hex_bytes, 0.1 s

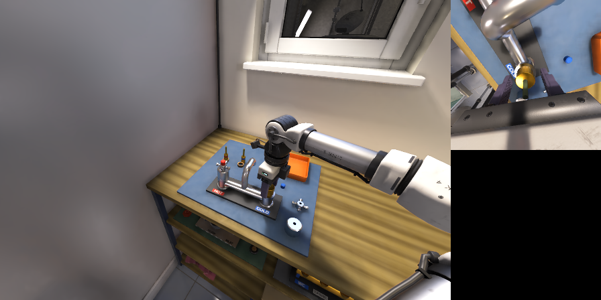R 148 433 392, 1 100 1, 65 -1 76, 59. Base. Camera 527, 0 58 82, 100 0 0

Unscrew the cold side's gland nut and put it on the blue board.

800800800800800800D0D800800800
